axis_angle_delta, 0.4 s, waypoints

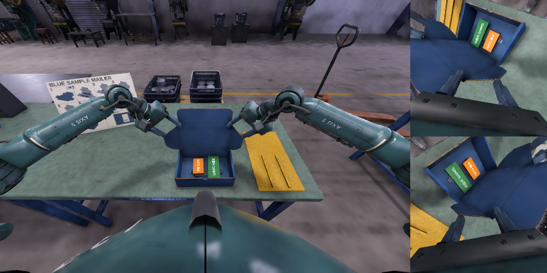R 502 -126 217, 27 51 -82, 31 76 57, 65. L 506 135 214, 19 -55 -81, -17 80 -58, 69. Base. Head 0 46. Camera 110 0 585, 70 0 -72, 0 -100 0

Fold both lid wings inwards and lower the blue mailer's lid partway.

right position: -0.9 0.6 0.4; rotation: 0.27 0.05 -0.96 24.3; gripper: 5.4
left position: -1.2 -0.6 0.5; rotation: -0.15 0.02 0.99 24.1; gripper: 5.9
base: 0.0 0.0 0.0
